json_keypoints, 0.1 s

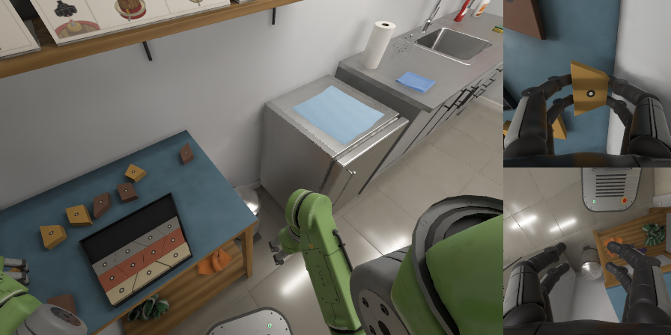R 274 -189 66, 0 0 -100, 0 100 0, 60, tips 18 -38 146, 18 38 147, -18 38 147, -18 -38 147. L 399 572 64, -2 13 -99, -26 96 13, 46, tips 19 35 146, 18 -27 146, -18 -26 146, -18 36 146. Base. Camera 104 -19 727, 59 -17 -79, -28 -96 0
{"right": {"points": [273.8, -188.7, 185.7, 273.5, -228.8, 65.7, 273.5, -149.0, 65.6], "thumb": [18.4, -38.0, 146.4], "index": [18.4, 37.8, 146.6], "middle": [-18.4, 37.8, 146.6], "ring": [-18.4, -37.8, 146.6]}, "left": {"points": [401.8, 557.1, 183.1, 390.2, 603.8, 68.4, 407.4, 541.0, 59.9], "thumb": [18.6, 35.0, 146.1], "index": [18.4, -26.8, 146.1], "middle": [-18.4, -26.2, 145.9], "ring": [-18.4, 35.6, 145.9]}, "base": [0.0, 0.0, 0.000]}

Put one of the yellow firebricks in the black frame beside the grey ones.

{"right": {"points": [273.8, -188.9, 185.6, 273.6, -228.8, 65.7, 273.6, -149.2, 65.6], "thumb": [18.4, -37.8, 146.4], "index": [18.4, 37.2, 146.6], "middle": [-18.4, 37.2, 146.6], "ring": [-18.4, -37.2, 146.6]}, "left": {"points": [409.0, 537.1, 191.1, 401.5, 576.7, 75.2, 410.5, 527.0, 68.8], "thumb": [18.5, 8.9, 138.1], "index": [18.4, 11.4, 128.1], "middle": [-18.4, 10.9, 128.9], "ring": [-18.4, -2.3, 132.9]}, "base": [-0.2, 0.1, 0.001]}
